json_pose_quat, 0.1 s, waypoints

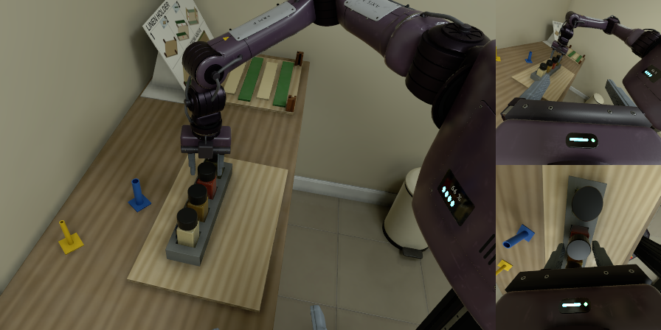R 422 -431 131, 0 0 -100, -99 12 0, 53. L 396 67 370, -18 -97 -16, -90 9 44, 110. Camera 473 238 805, -16 -70 -70, -99 16 7
{"right": {"position": [0.422, -0.431, 0.131], "rotation": [0.003, -0.664, 0.748, 0.000], "gripper": 0.053}, "left": {"position": [0.396, 0.067, 0.370], "rotation": [0.578, 0.609, -0.459, 0.291], "gripper": 0.110}}

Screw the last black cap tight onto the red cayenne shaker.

{"right": {"rotation": [0.002, -0.759, 0.651, -0.001]}, "left": {"position": [0.395, 0.068, 0.370]}}
